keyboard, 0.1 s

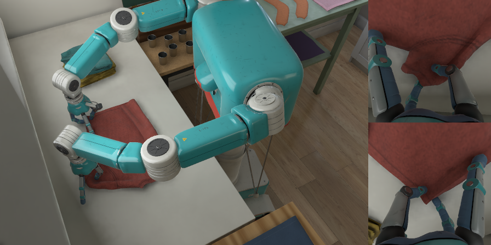R -366 1007 796, 8 100 5, -89 10 -45, 19, tips 0 -16 123, 93 0 112, 0 16 122, -96 0 108. L -305 1006 547, 9 100 -1, 99 -9 -8, 15, tips 0 14 123, 96 0 109, 0 -15 123, -96 0 108. Base. Camera 1799, 1 79 61, 100 -1 0

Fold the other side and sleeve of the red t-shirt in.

R> d1 w1 x7 thumb 0 1 0 middle 0 -1 0 L> d1 x9 thumb 0 -2 0 middle 0 1 0
